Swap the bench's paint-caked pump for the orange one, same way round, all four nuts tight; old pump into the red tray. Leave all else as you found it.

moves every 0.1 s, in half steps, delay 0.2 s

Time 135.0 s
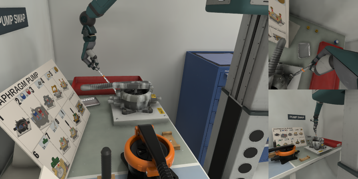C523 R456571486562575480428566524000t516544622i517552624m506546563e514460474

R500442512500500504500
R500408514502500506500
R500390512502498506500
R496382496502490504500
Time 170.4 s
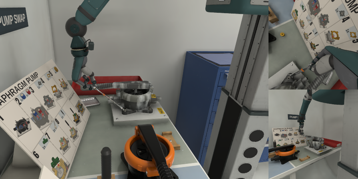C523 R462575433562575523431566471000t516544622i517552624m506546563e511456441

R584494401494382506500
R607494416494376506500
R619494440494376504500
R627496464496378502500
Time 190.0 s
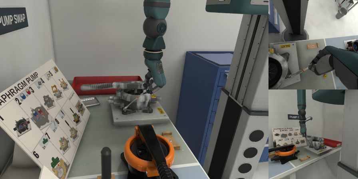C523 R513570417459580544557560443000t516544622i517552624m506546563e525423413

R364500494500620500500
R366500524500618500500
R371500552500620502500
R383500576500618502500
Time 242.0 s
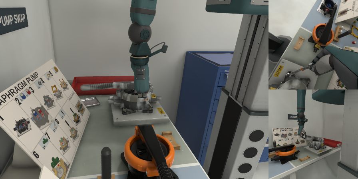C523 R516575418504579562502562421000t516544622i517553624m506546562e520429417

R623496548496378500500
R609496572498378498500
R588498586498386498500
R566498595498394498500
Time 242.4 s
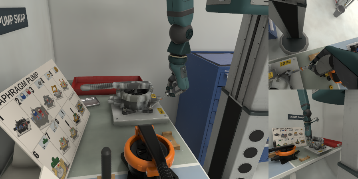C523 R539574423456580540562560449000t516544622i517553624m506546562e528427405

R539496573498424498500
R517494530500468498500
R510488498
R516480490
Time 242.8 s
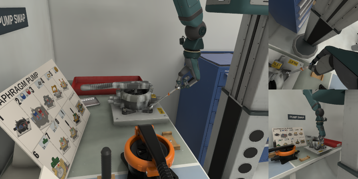C523 R550573437442581507581558493000t516545622i517553624m506546562e520435415

R508482472500526502500
R487492440498564506500
R458498411498594506500
R432500405498608504500
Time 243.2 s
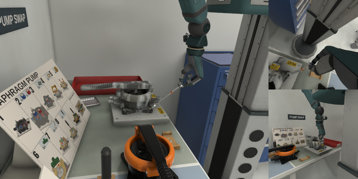C523 R552570434442581513579559485000t516544622i517553624m506546562e523432410

R401498418498616500500
R379498440498620500500
R363500460500622500500
R362500486500618500500
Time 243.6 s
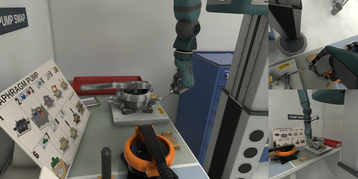C523 R537570418466580550544560433000t516544622i517553624m506546562e531423402

R360500516500618500500
R367500548500618500500
R389502564500604500500t502525487i506473485
R439500545500562502500
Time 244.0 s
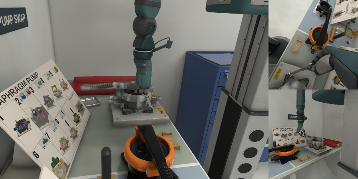C523 R513570416510580560487560421000t516544622i517553624m506546562e523424416

hold
hold
hold
hold
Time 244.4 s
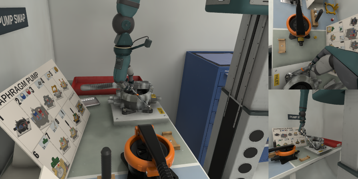C523 R500570424537580547451560437000t516545622i517553624m506546562e517427428

R494514512502498492500
R490528518504498484500
R496530520504500488500
R510520510500492496500
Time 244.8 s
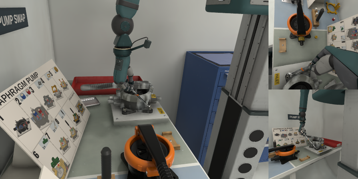C523 R499572425539578549454562437000t516545622i517553624m506546562e517428428

R546506475498452502500
R583494447494408504500
R613492444494384504500
R625496464496380504500
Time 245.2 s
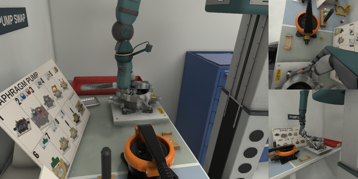C523 R504575424530577556471563428000t516545622i517553624m506546562e516432427

R626496492496380502500
R628496522496378502500
R623498546498378500500
R607498568498382498500
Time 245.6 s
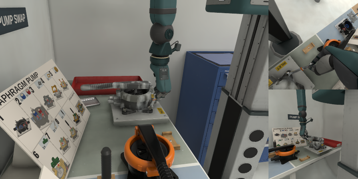C523 R527574419476580556535560428000t516545622i517553624m506546562e525427410

R585498585500388498500
R562496595498394496500t501524487i506472484
R537496571498426498500
R517496530
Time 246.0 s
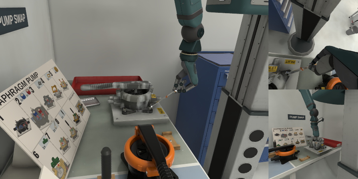C523 R547573432444581519577559477000t516545622i517553624m506546562e526431406

R512490500500496500500
R516480490
R509480470500526502500
R485490438498564504500
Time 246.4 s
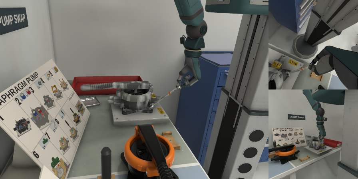C523 R551572438442581505581559494000t516545622i517553624m506546562e520435415

R456498413498592504500
R426498405498608502500
R399498418498616500500
R377498438498620500500
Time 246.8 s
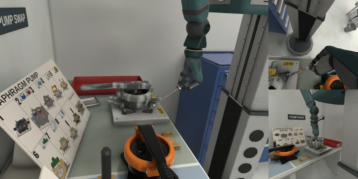C523 R547570425449580532568560458000t516545622i517553624m506546562e530427402

R365502462500620500500
R358502488500620500500
R360500518500618500500
R365500550500618500500
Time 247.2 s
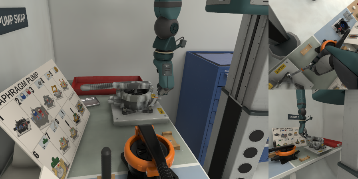C523 R526570415484580558521560423000t516545622i517553624m506546562e528422408

R391500564500604502500
R441500547498560502500
R482500516500520502500
hold
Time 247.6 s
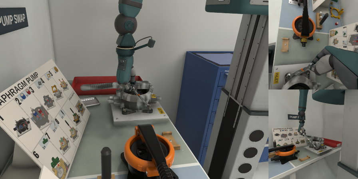C523 R501570422532579551458561432000t516545622i517553624m506546562e518426425

hold
hold
R492518508502504490500
R492532510506506484500
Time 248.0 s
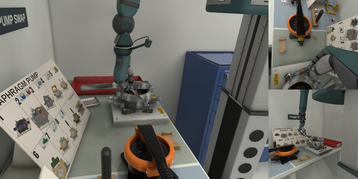C523 R499570424536580548452560436000t515545622i517553624m506546562e517427428

R496534514504504486500
R508524508502494494500
R544508477498456502500
R579494451494416506500
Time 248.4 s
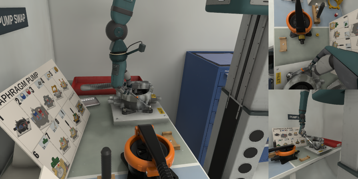C523 R498575427544575549456566439000t515545622i517553624m506546562e515434429

R607492446494394506500
R613492466494390504500
R618492488494388504500
R616496506496390502500
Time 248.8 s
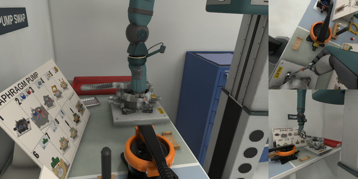C523 R514575418508578562496562422000t515545622i517553624m506546562e520430418

R617498528498388500500
R609498548498390498500
R597498572498390498500
R579498583498396498500
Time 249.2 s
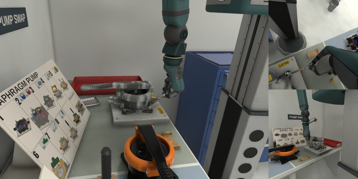C523 R536574421462580547553560440000t515545622i517553624m506546562e527427406

R545496553500436498500
R516494514500480500500
R510486492
R512478486500510500500
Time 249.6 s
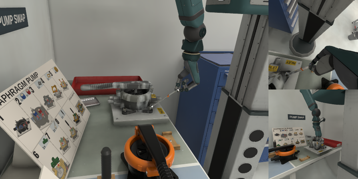C523 R548574432444581519578559477000t515545622i517553624m506546562e525433407

R493482460500542502500
R463492437498578504500
R435498425498598504500t502523488
R413500434498602502500
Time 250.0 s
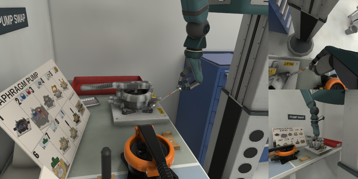C523 R548570427448580529571560463000t515545622i517553624m506546562e529428403

R397500450498600500500
R391500466500596500500
R428500483500562500500
R474500494
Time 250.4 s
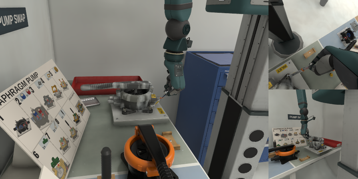C523 R534570416474580554534560428000t515545622i517553624m506546562e530423404

hold
hold
hold
hold
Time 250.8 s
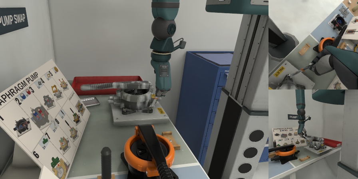C523 R525570414490580559513560421000t515545622i517553624m506546562e528423408

R488510506504500494500
R478520512508502488500
R476524518506502488500
R492520516502496494500
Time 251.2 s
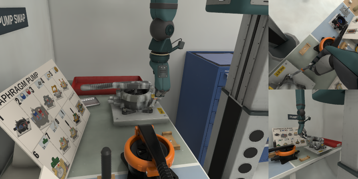C523 R524571414492579561515561422000t515545622i517553624m506546562e527424408

R530512511500470498500
R564500511496444500500
R580494521496428498500
R575494531496428498500
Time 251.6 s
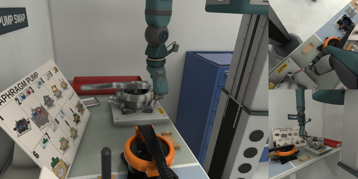C523 R524575417491578561523562425000t515545622i517553624m506546562e525428410

R559496531498440498500
R540496527498456498500
R524496518500472498500
R514494510500484498500t502517492i504477488
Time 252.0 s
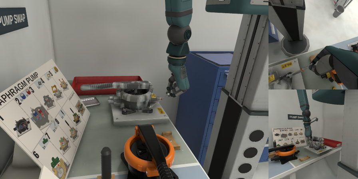C523 R539574422463580547559559445000t515545622i517553624m506546562e528427405

R510492508500488498500t501510496i503484493m500500499
R514492510500486500500t500506498i502487495
R518490508500486500500m501500500
R520488508500486500500t501509497i501488495m500500501
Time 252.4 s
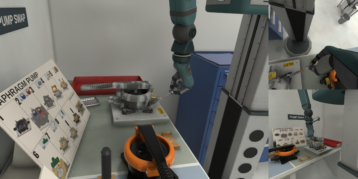C523 R541573425458581541566558453000t515544622i518552624m506546562e528427405

R520488502500490500500t502513495i502487494
R520490498500494500500t503516494i503485493
R518494494t503519492i504482491
R512498494t503522490i504479489
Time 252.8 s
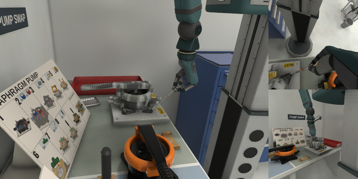C523 R545570426455581537570558458000t515542623i517552624m506546562e530426404

Rt504525488i505476487
Rt504527486i505474485
hold
hold
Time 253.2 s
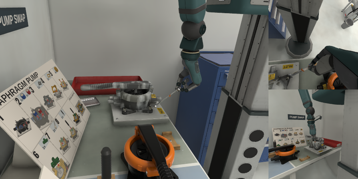C523 R547570425455581537570558459000t515543623i517552624m506546562e532425401

Ri505473484
hold
R500494488
R501486468502500500500
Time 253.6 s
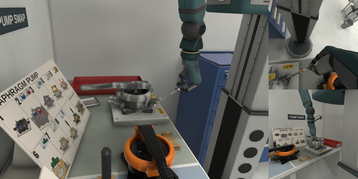C523 R547570425455581537570558459000t515544622i517552624m506546562e532425401

R503488436502512502500
R500502406500536506500
R494518388498556510500
R490528392496566510500
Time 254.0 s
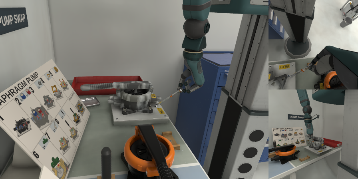C523 R547568418455581539569559457000t515544622i517552624m506546562e537422396

R484534410494564508500
R485540432494554506500
R489546456496536504500
R494552478498518502500
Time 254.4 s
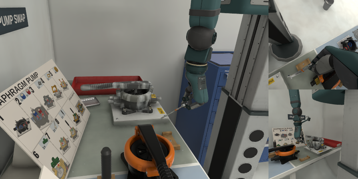C523 R546574395473579554537561430000t515544622i517552624m506546562e546426386

R498546494t505526487i505474485
R500534500
R500520500
hold
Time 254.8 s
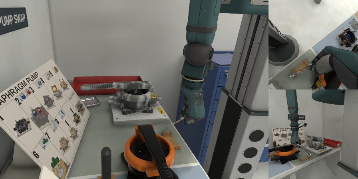C523 R545583391479580557528560425000t515544623i517552624m506546562e546436383

R500502500
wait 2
R502500498t502513495i502486494
R504504490500502500500t500499500i500499500
R504520480t500498500i500502500
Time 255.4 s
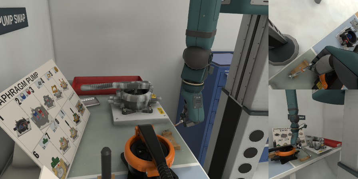C523 R545586391479580556528560425000t515544623i517552624m506546562e545438383

R506538472t501500500i501500500
R505550470t501498500i500501499
R504554472t501500500i500499499
R504558478t501491501i499506500m500498503
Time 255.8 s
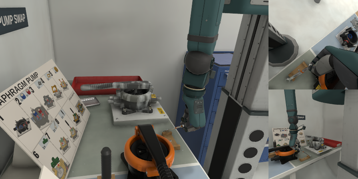C523 R546590387479580557527560425000t514541623i517555625m506546563e547442381

R504558484t501489501i499509500m500499503
R502554488t501485501i499513500m500499507
R500548492t500491500i499508500m500500504
R500538498i499504501m500498505
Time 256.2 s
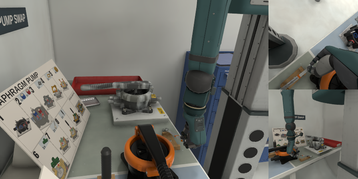C523 R547602383480580557528560425003t515535624i516560625m506544565e550454379

R500528500t500498500m500499504
R500520502m500499504
R500512498
R504506490m500501502
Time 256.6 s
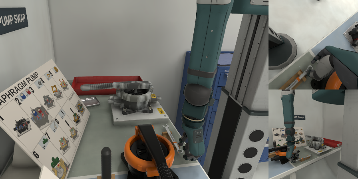C523 R547610382479580557527560425016t515526624i515569625m506543571e550463379

R508500480
R510496476
R510490476
R506472480
